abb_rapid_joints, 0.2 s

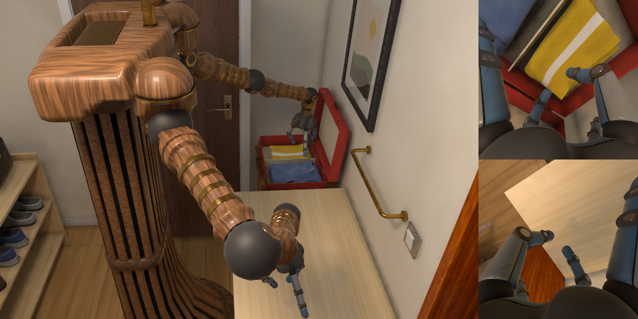R joints 69 89 -135 133 54 -60 55, 401 -325 239, 0 0 -100, 94 33 0, 30, tips 0 -25 179, 144 0 159, 0 25 178, -145 0 159. L joints 47 57 -61 20 50 -73 -28, 654 704 97, -10 0 -99, -99 1 10, 50, tips 0 35 179, 143 0 161, 0 -35 179, -144 0 160. Torso joints 573. Base. Camera 223 -1177 1341, 4 81 -58, 100 -6 -1
T_ROB_R: MoveAbsJ [68.9,88.7,-134.9,132.7,54.4,-59.8,54.8], vmax, fine, tool0;
T_ROB_R: g_MoveTo 30.4;
T_ROB_R: Set_thumb [0.0,-25.1,178.8];
T_ROB_R: Set_index [144.1,0.0,159.3];
T_ROB_R: Set_middle [0.0,24.9,178.5];
T_ROB_R: Set_ring [-144.5,0.0,159.0];
T_ROB_L: MoveAbsJ [47.2,56.6,-61.2,19.8,49.6,-72.8,-28.1], vmax, fine, tool0;
T_ROB_L: g_MoveTo 50.3;
T_ROB_L: Set_thumb [0.0,35.0,179.2];
T_ROB_L: Set_index [142.7,0.0,160.6];
T_ROB_L: Set_middle [-0.1,-34.9,178.8];
T_ROB_L: Set_ring [-143.8,0.1,159.6];
Set_torso [573.3];
Set_base [0.0,0.0,0.0];

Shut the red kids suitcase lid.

T_ROB_R: MoveAbsJ [69.0,88.6,-135.0,132.7,54.3,-59.8,54.9], vmax, fine, tool0;
T_ROB_R: g_MoveTo 30.6;
T_ROB_R: Set_thumb [0.0,-25.4,179.4];
T_ROB_R: Set_index [146.2,0.0,157.3];
T_ROB_R: Set_middle [0.4,25.7,179.2];
T_ROB_R: Set_ring [-146.3,0.0,157.3];
T_ROB_L: MoveAbsJ [50.9,54.0,-58.1,28.1,44.3,-76.4,-25.9], vmax, fine, tool0;
T_ROB_L: g_MoveTo 64.1;
T_ROB_L: Set_thumb [0.0,44.0,179.2];
T_ROB_L: Set_index [146.9,0.0,156.4];
T_ROB_L: Set_middle [-0.1,-44.0,178.8];
T_ROB_L: Set_ring [-146.7,0.1,156.6];
Set_torso [574.1];
Set_base [0.2,0.1,0.0];
